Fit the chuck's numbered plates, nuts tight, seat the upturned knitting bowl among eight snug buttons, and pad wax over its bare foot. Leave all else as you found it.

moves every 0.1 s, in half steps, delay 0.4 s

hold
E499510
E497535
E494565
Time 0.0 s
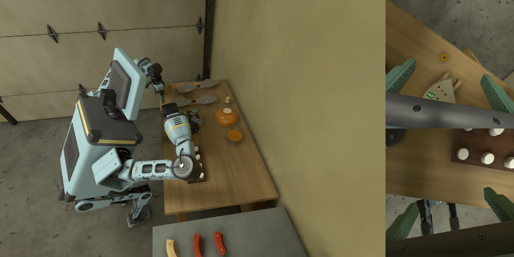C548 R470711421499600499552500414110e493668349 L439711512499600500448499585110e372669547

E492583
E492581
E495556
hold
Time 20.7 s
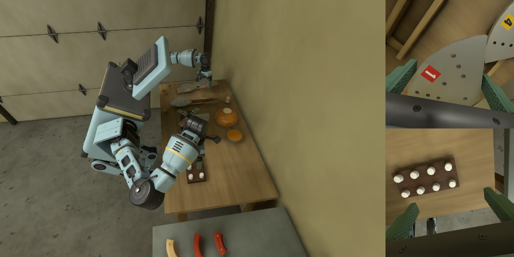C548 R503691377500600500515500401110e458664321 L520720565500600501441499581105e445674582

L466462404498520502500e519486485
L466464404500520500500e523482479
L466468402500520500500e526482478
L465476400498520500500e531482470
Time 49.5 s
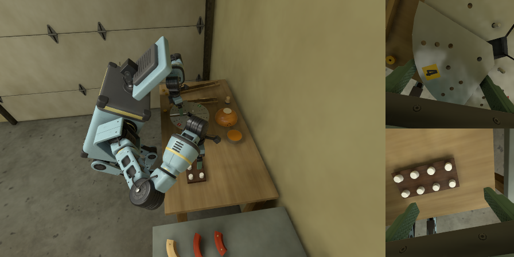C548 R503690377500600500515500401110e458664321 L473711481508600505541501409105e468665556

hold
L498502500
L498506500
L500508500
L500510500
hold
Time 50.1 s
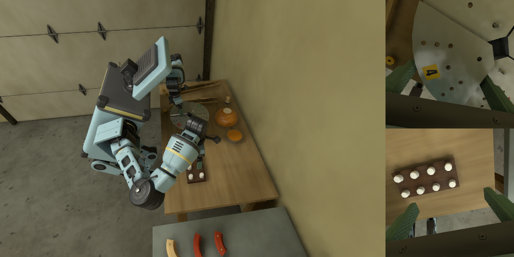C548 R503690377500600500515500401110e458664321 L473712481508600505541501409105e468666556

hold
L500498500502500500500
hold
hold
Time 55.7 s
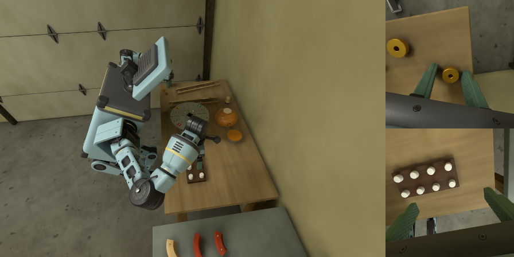C548 R503690377500600500515500401110e458664321 L447744593500600499524501597034e370676595

hold
L501476496
L504454488500496500500
L516446462500482500500
L530450434498468500500
L539454417498462498500
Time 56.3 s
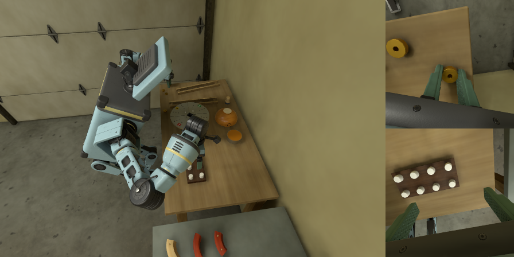C548 R503690377500600500515500401110e458664321 L446744594500600500524500597023e370676595

L542460409500460498500
L542462407500460500500
L542464407498460500500
L542464409498460500500
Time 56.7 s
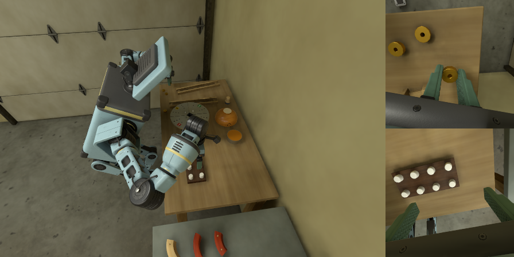C548 R503690377500600500515500401110e458664321 L450733586500600500511500599023e373676596

Re500500502 L542462407498458500500e595486500
L542462407498458500500e602482495
L542462407498460500500e605478488
Re500502500 L540464407498460500500e602476479
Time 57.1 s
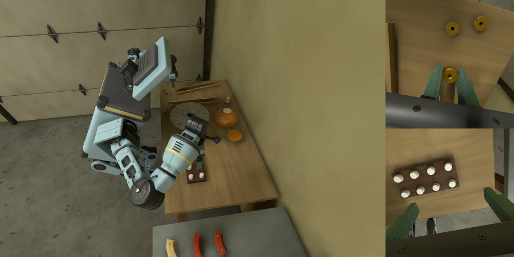C548 R503690377500600500515500401110e458664321 L459725566500600501482499598023e388675598

L540462409498458498500e600468471
L540464409498458500500e601472463
L542464407498460500500e600472454
L542468407498460500500e595470446
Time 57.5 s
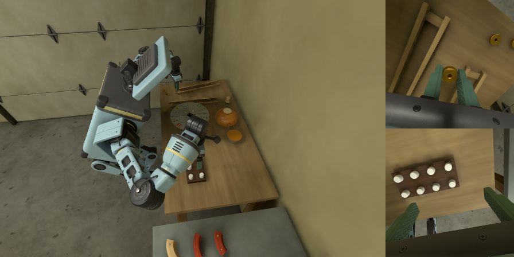C548 R503690377500600500515500401110e458665321 L468716546500600500453500588023e411672597

L543474405500460500500e592468437
L543482403500460500500e587470430
L543488403498460498500
L543496401498458500500
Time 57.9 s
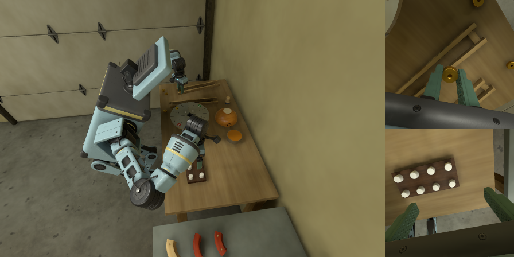C548 R503690377500600500515500401110e458665321 L476708526500600500428500570023e433666589

L545500404498460500500
L543502405500462500500
L539506413500464498500e548486420
L530514434498472498500e533494440
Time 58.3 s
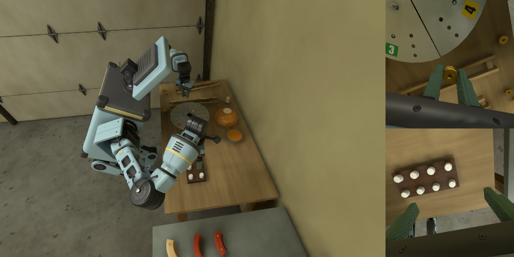C548 R503690377500600500515500401110e458665321 L486704505500600501411500545023e452659574

L518522458498482500500e522504461
L509516481498492500500
L503506496
hold
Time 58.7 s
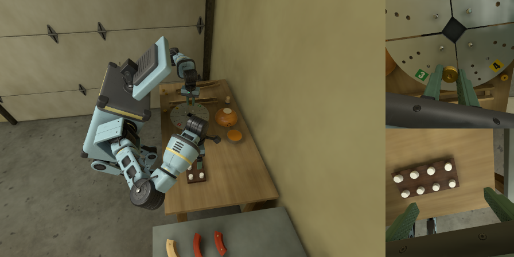C548 R503690377500600500515500401110e458665321 L495705485500600501402500518023e466656556

hold
L500500500
L500504500
L500510500500500502500
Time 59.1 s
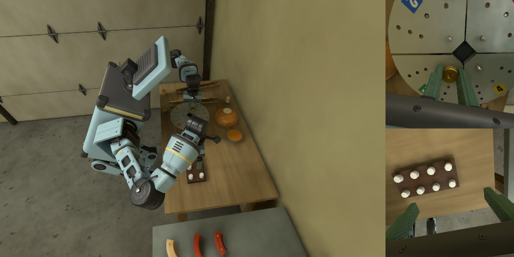C548 R503690377500600500515500401110e458664321 L497708479500600501400500509023e469657551

L500512500
L500510500
L498512500
L498512500
L498512500
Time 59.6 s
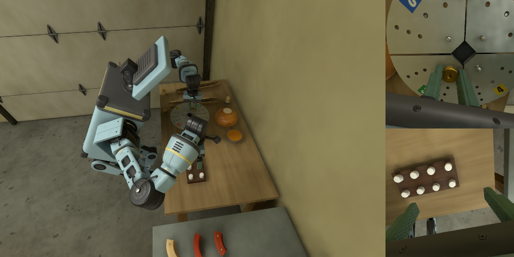C548 R503690377500600500515500401110e458664321 L497709479500600500400500510023e469658551

L498510500
L498510500
hold
hold
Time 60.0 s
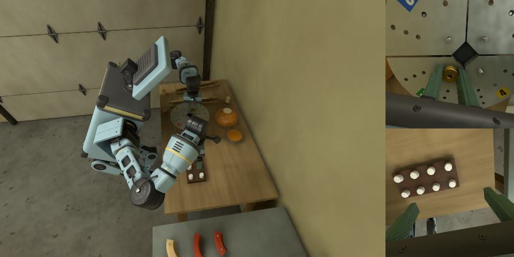C548 R503690377500600500515500401110e458664321 L497711479500600500400500509023e469659551

L498506500500548502500
L498504500500596500500
L498504500500616500500e502514502
L498502500500618500500
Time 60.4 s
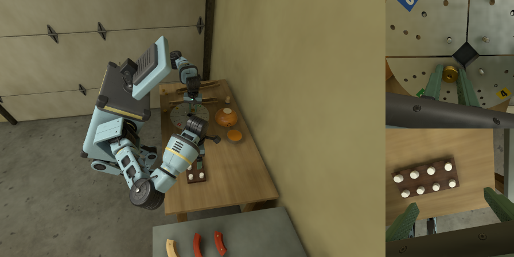C548 R503690377500600500515500401110e458664321 L497711479500600500400500509023e469659551

L498502500500616500500
L498504500500616500500e502512500
L498504500500618500500
L498504500500618500500
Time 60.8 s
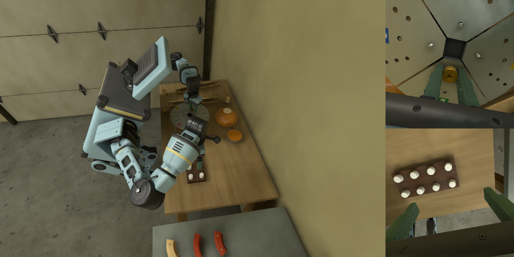C548 R503690377500600500515500401110e458665321 L498712479500600500428500569023e469661551

L498504502500618500500
L498504502500618500500e499508504
L498504502500618500500
L498504502500618500500
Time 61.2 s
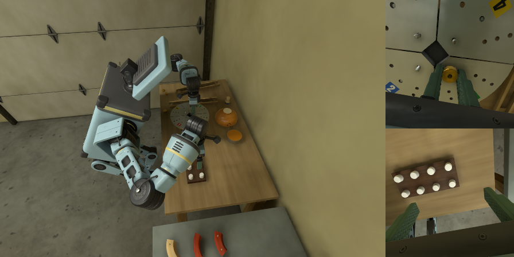C548 R503690377500600500515500401110e458664321 L498712479500600500506500600023e470664551

L498504502500616500500
L498504502500616500500e500508502
L498504502500616500500
L498504502500618500500
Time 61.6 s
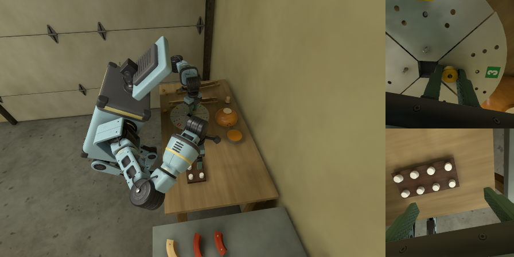C548 R503690377500600500515500401110e458665321 L497712479500600500580500560023e470666551

L498504502500618500500
L498504502500618500500e500506502
L498504502500616500500
L498504502500618500500
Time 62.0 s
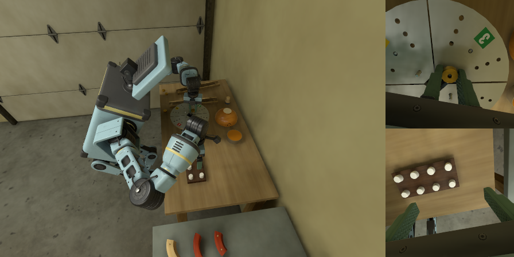C548 R503690377500600500515500401110e458664321 L497712479499600500598501479023e471668551

L498504502500618500500
L498504502498616500500
L498504502498616500500e500506502
L498504502500618500500
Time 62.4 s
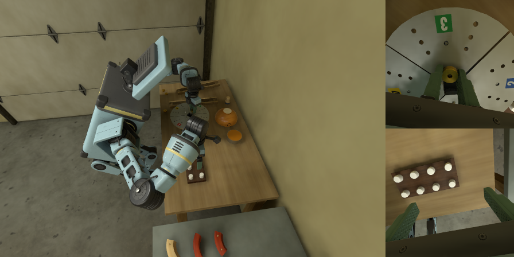C548 R503690377500600500515500401110e458664321 L497712479499600500547501412023e471670551

L498504502500618500500
L498504502500610500500
L498504502500570500500
L498504502500526500500
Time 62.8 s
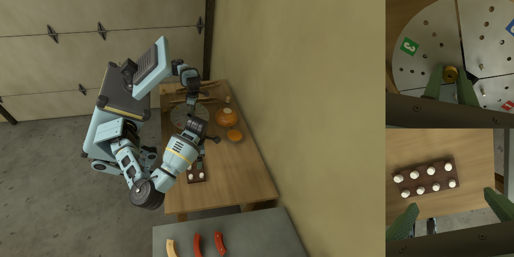C548 R503690377500600500515500401110e458664321 L497712479499600500463500407023e471672550

hold
hold
L500500500
hold
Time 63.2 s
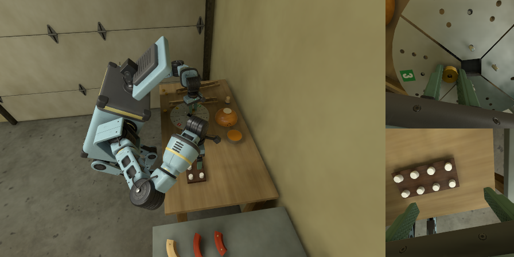C548 R503690377500600500515500401110e458665321 L497712479500600500416500446023e471674550

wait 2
L498502502500502500510
L498502502500496500509e497482504
L498500502500456500500e495472509
L500494500500410500500
L500496498500388502500e498482502
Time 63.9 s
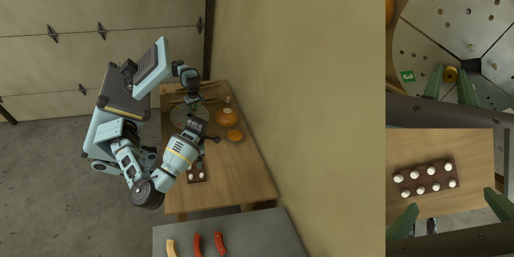C548 R503690377500600500515500401110e458665321 L497712479500600500415500447023e471674550

L500498498500384502500
L502498500500384500500
L500500500500382500500
L500500500500382500500e498486502
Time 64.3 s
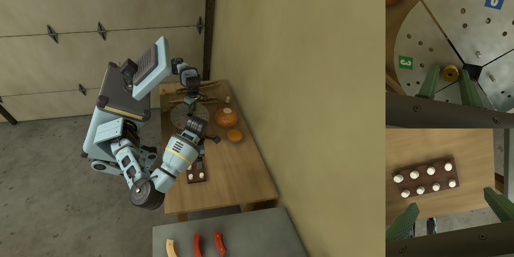C548 R503690377500600500515500401110e458665321 L497711479499600500446500416032e471670551

L500500500502384500500
L500500500502384500500
L500500500500382500500e498488502
L500500500500384500500
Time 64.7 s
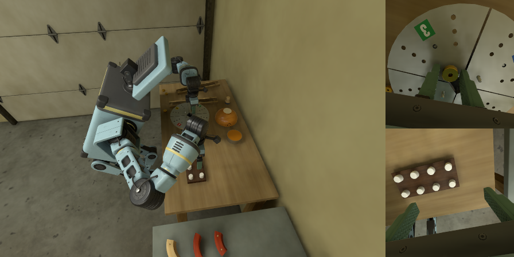C548 R503690377500600500515500401110e458664321 L497711479499600500530500405032e471668551

L500500500500384500500
L500502500500384502500e498488502
L500500500500382502500
L500498500500382500500
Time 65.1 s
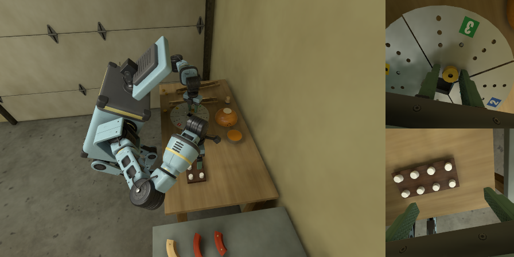C548 R503690377500600500515500401110e458664321 L497711479500600500593500462032e470665551

L500500500500384500500e498488498
L500500500500382500500
L500500500500382500500e496480499
L500500500500384502500
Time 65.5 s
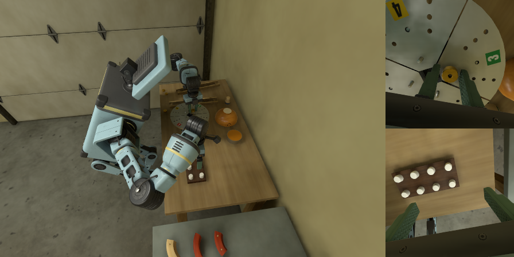C548 R503690377500600500515500401110e458664320 L497711479499600500588501547032e470663551

L500498500500384500500
L500500500500382500500e496484499
L500500498500382500500
L498500500500382502500e496482497
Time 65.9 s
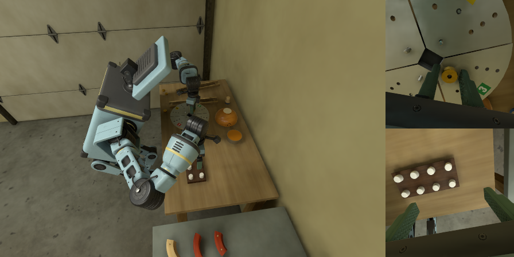C548 R503690377500600500515500401110e458664321 L497711479500600500520500598032e469660551

L500498500500384500500
L500500500500382500500e494478497
L500500500500392500467
L500500500500430500500
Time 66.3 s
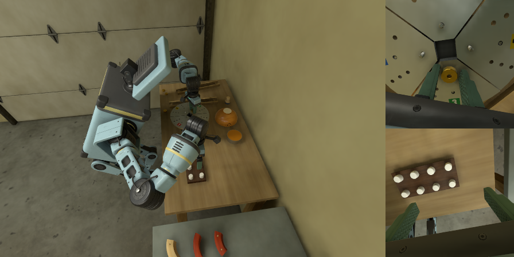C548 R503690377500600500515500401110e458665321 L497711479499600500438499578032e468656551

L500500500500480500500
L498500500500542500500
L498500500500592500500e504514503
L498500500500616500500
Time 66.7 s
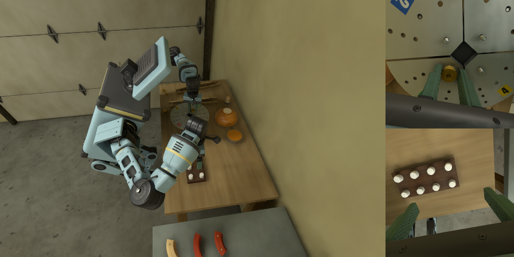C548 R503690377500600500515500401110e458665321 L498711479500600500400500509024e467652550

L498500500500620500500e504516503
L498500502500618500500
L498500500500618500500
L498500500500618500500e504518501
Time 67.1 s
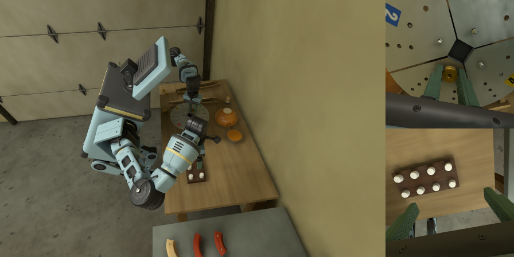C548 R503690377500600500515500401110e458665321 L497711479500600500411500546023e468653551

L498500500500618500500
L498500500500618500500e502512502
L498500500500620500500
L498500500500618500500
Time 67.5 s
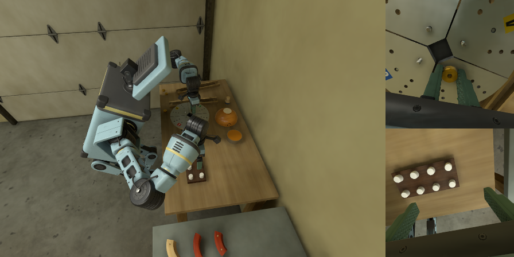C548 R503690377500600500515500401110e458664321 L497711479499600500480500598023e469657551

L498500500498618500500e501516504
L498500500498618500500
L498500500500618500500
L498500500500618500500e502512500
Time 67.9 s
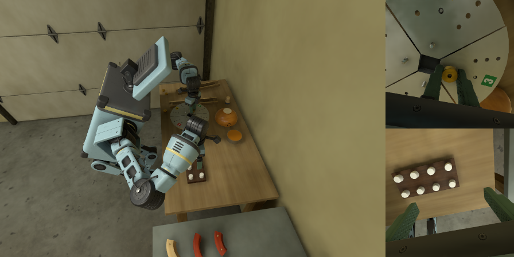C548 R503690377500600500515500401110e458665321 L497711479499600500563500577023e469660551

L498500500498618500500
L498500500500618500500
L498500500500620500500e502510498
L498500500498618500500
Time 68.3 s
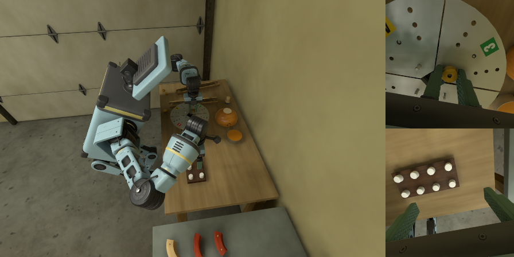C548 R503690377500600500515500401110e458664321 L497711479499600500600501501023e470664551

L498500500498620500500e499510504
L498500502498618500500
L498500502498618500500
L498500502498618500500e500508502
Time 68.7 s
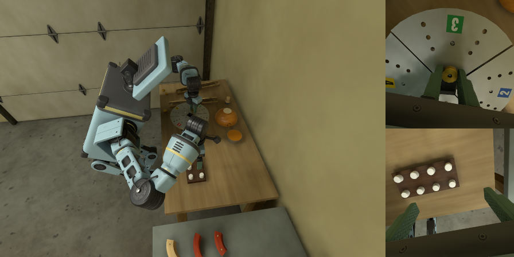C548 R503690377500600500515500401110e458665321 L498711479499600500564501423023e470666551

L498500502498620500500
L498500502500620500500
L498500502500610500500e500506502
L498500502500568500500
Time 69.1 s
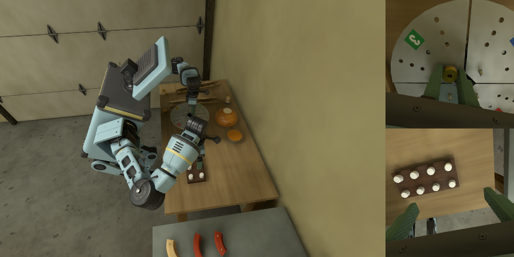C548 R503690377500600500515500401110e458665321 L498711479499600500482500402023e471669551

L498500502500526500500
hold
hold
L500500500500500500500
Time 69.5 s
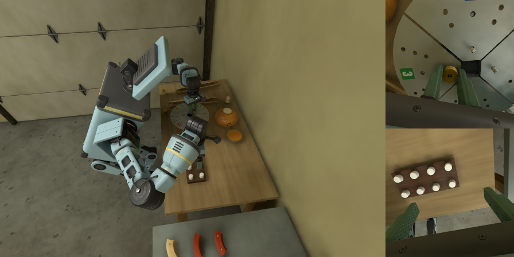C548 R503690377500600500515500401110e458664321 L497711479499600500416500446023e471670550

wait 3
L498500502500502500510
L498500502500496500509
L498500502500454500500
L500500502500408500500
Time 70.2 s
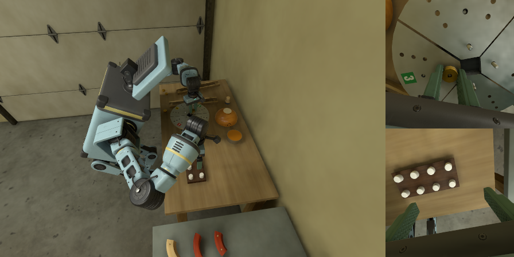C548 R503690377500600500515500401110e458664321 L497711479499600500413499451023e471670550

L500500500500386500500e497488504
L500500500500382500500
L500500500500380500500
L500500500500382502500e498488502
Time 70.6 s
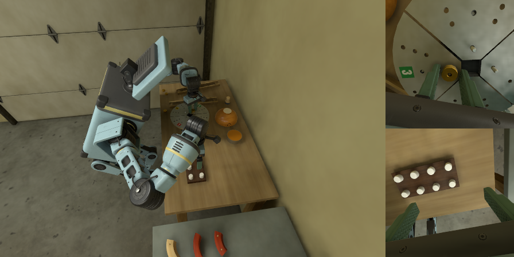C548 R503690377500600500515500401110e458664321 L497711479499600500427500432032e471670551

L500500500500382502500
L500500500500384500500
L500502500502382500500e500492498
L500500500502380500500
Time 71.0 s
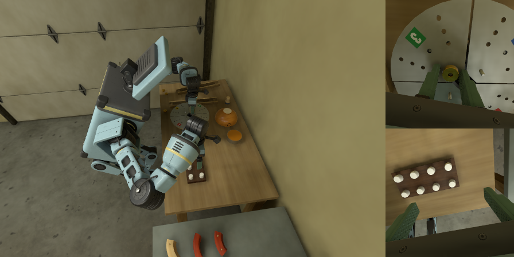C548 R503690377500600500515500401110e458664321 L497712479499600500506500400032e471669551

L500498498500382500500e498486502
L500498498500382500500
L500500500500382502500e498486502
L500500500500382502500
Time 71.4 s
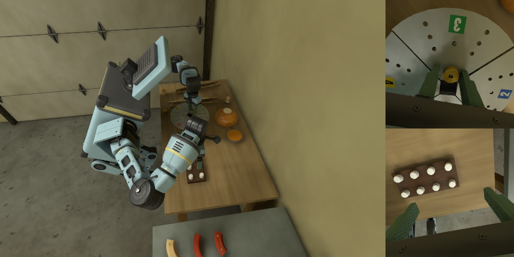C548 R503691377500600500515500401110e458664320 L497712479499600500581501441032e470666551

L500500500500382500500
Re498500500 L500500500500384500500e498484502
L500500500500384500500
L500498500500382500500
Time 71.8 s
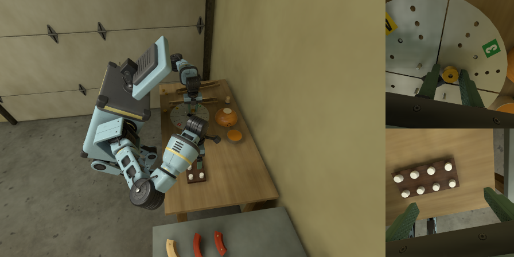C548 R503690377500600500515500401110e458664321 L497711479499600500597501526032e470664551

L500500500500382500500e496482501
L500500500500382502500
L500500500500382502500
L500500500500382500500e496482497
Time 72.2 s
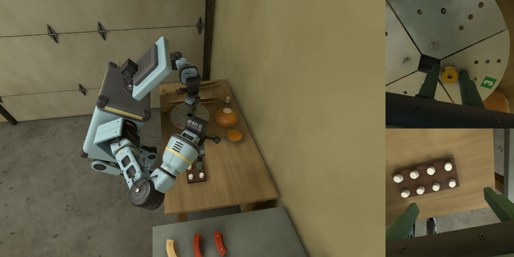C548 R503690377500600500515500401110e458664321 L497712479499600500542500591032e469661551

L500500500500382500500
L500500500500382500500
L500500500500382500500e494478499
L500500498500390502467
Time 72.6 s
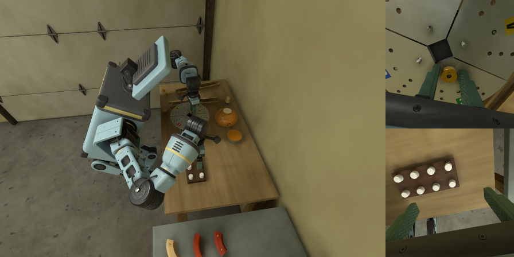C548 R503690377500600500515500401110e458664320 L497712479499600500456499590032e469658551

L500498498500428500500
L498500502500480500500
L498500502500542500500
L498500502500592500500e504514501
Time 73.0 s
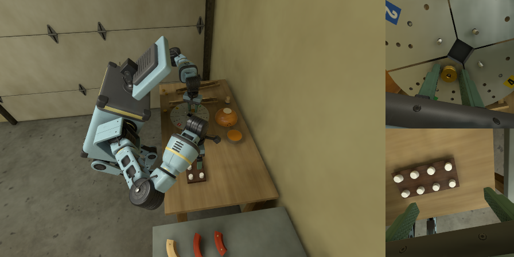C548 R503690377500600500515500401110e458664321 L497711479499600500403499523030e468654551

L498500502500616500500
L498500502500620500500
L498500502500620500500e504518503
L500500502500618498500
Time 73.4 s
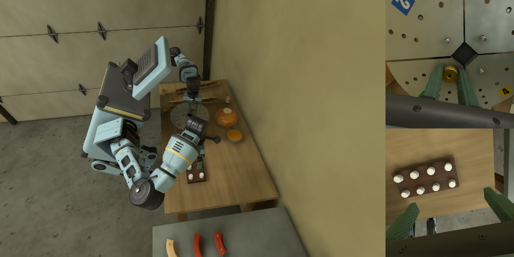C548 R503690377500600500515500401110e458664320 L497711479499600500403499525023e468653551

L500500502500620498500e502512502
L500500500500620500500
L500500500500618500500
L500500500500618500500e501514504
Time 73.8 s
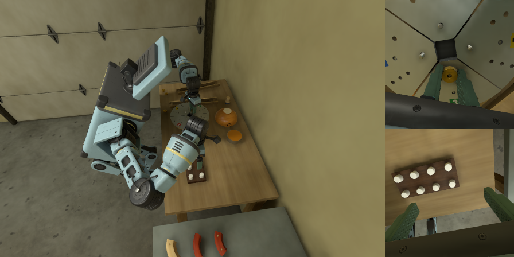C548 R503690377500600500515500401110e458664321 L497711479499600500457499590023e469657551

L500500500500618500500
L500500500498618500500
L498500500498618500500e504514501
L498500500500618500500
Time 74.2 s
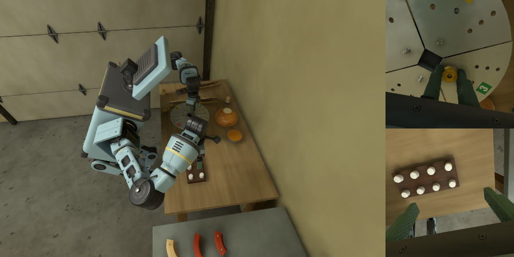C548 R503690377500600500515500401110e458664321 L497711479499600500543500590023e469660551

L498500500500618500500
L498500500500618500500e502510498
L498500500500618500500
L498500500498618500500e500506502
